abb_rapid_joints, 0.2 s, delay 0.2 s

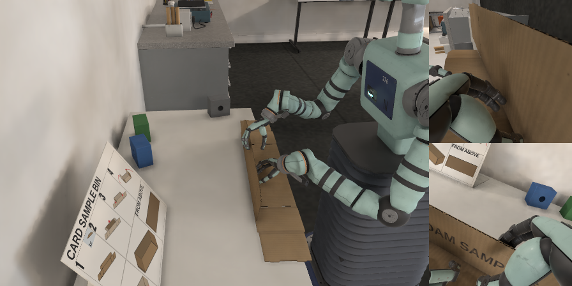R joints 19 22 -19 120 46 -87 72, 470 -104 818, 5 45 -89, 100 -4 4, 40, tips 13 12 104, 18 64 105, 4 66 105. L joints 21 14 -37 104 34 -54 -45, 467 -15 746, 71 -2 -70, 0 100 -3, 43, tips 12 -12 104, 18 -67 105, 3 -67 105. Torso joints 212. Base. Camera 695 955 1511, -6 -84 -53, -100 7 -1
T_ROB_R: MoveAbsJ [19.0,21.7,-18.9,120.3,45.7,-87.0,72.2], vmax, fine, tool0;
T_ROB_R: g_MoveTo 40.1;
T_ROB_R: Set_thumb [13.1,12.0,104.3];
T_ROB_R: Set_index [17.6,63.6,105.3];
T_ROB_R: Set_middle [3.6,65.9,105.5];
T_ROB_L: MoveAbsJ [20.8,13.6,-37.2,103.7,33.7,-54.2,-45.3], vmax, fine, tool0;
T_ROB_L: g_MoveTo 42.8;
T_ROB_L: Set_thumb [12.4,-11.6,104.3];
T_ROB_L: Set_index [17.9,-67.1,105.3];
T_ROB_L: Set_middle [3.5,-66.8,104.9];
Set_torso [212.5];
Set_base [0.0,0.0,0.0];

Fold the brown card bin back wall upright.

T_ROB_R: MoveAbsJ [32.2,26.1,-14.0,101.1,70.0,-92.2,65.8], vmax, fine, tool0;
T_ROB_R: g_MoveTo 40.9;
T_ROB_R: Set_thumb [12.7,12.0,104.1];
T_ROB_R: Set_index [17.6,64.8,105.3];
T_ROB_R: Set_middle [3.6,66.9,105.5];
T_ROB_L: MoveAbsJ [21.0,13.5,-37.4,102.6,33.1,-54.8,-45.4], vmax, fine, tool0;
T_ROB_L: g_MoveTo 40.1;
T_ROB_L: Set_thumb [12.3,-11.8,103.9];
T_ROB_L: Set_index [21.9,-61.3,105.4];
Set_base [-0.2,0.3,0.0];
